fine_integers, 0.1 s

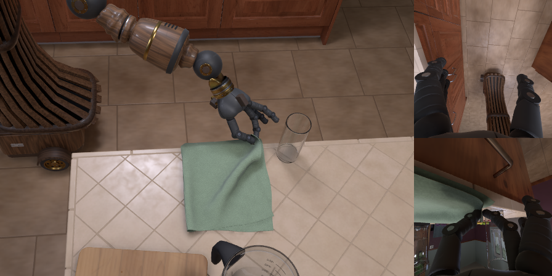R 717 -662 916, 53 -53 -67, 71 70 0, 0, tips 0 -11 146, 23 77 145, 0 6 148, -23 78 145. L 699 236 1062, 0 0 -100, 0 -100 0, 126, tips 0 76 145, 23 -74 147, 0 -74 147, -23 -74 147. Camera 448 -1381 2036, 11 54 -84, 99 -10 6
71728,-66209,91594,8967,21537,-4020,0,0,-1091,14602,2303,7738,14539,0,588,14775,-2303,7788,14475,69900,23613,106151,-31415,29,2,12610,0,7575,14486,2303,-7409,14653,0,-7409,14653,-2303,-7409,14653

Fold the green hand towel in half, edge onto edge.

71832,-66097,91474,8960,21550,-4021,0,0,64,14047,2303,7984,14443,0,-1027,13866,-2303,7992,14371,69879,23675,106120,-31415,12,10,12610,0,7576,14485,2303,-7410,14652,0,-7410,14652,-2303,-7410,14652
